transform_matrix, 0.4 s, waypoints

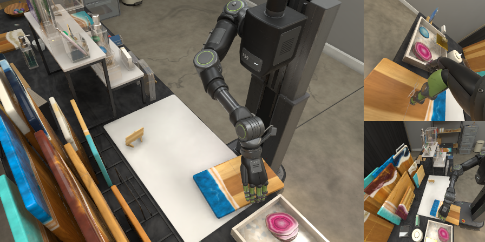R 361 322 72, -8 -13 -99, 36 92 -15, 83, tips 16 -2 113, 25 101 109, 7 102 114, -11 102 110, -29 98 91. Camera 884 635 961, -40 -56 -72, -82 57 1
matrix: -0.930 0.360 -0.076 0.361 0.368 0.921 -0.133 0.322 0.022 -0.151 -0.988 0.072; gripper: 0.083; thumb: 0.016 -0.002 0.113; index: 0.025 0.101 0.109; middle: 0.007 0.102 0.114; ring: -0.011 0.102 0.110; little: -0.029 0.098 0.091

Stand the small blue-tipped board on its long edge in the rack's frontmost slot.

matrix: -0.927 0.367 -0.075 0.361 0.374 0.917 -0.137 0.323 0.019 -0.155 -0.988 0.054; middle: 0.007 0.101 0.115; ring: -0.011 0.100 0.110
